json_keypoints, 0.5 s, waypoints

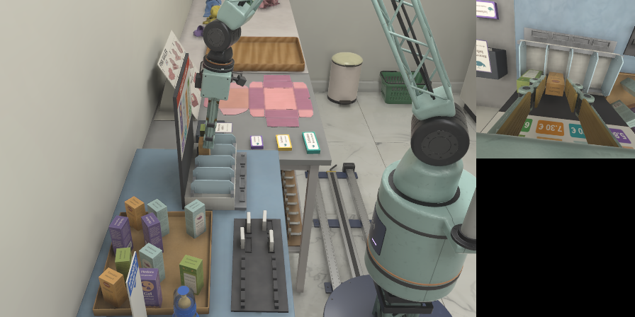R 659 -182 143, 14 0 -99, 1 100 0, 49. Camera 556 1067 914, 1 -83 -56, -100 -1 0
{"arm": {"points": [642.4, -182.0, 262.3, 658.6, -216.7, 143.4, 659.0, -147.5, 143.4]}}

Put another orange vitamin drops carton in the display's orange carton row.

{"arm": {"points": [639.9, -114.4, 307.0, 646.2, -153.0, 188.0, 662.1, -82.6, 187.8]}}
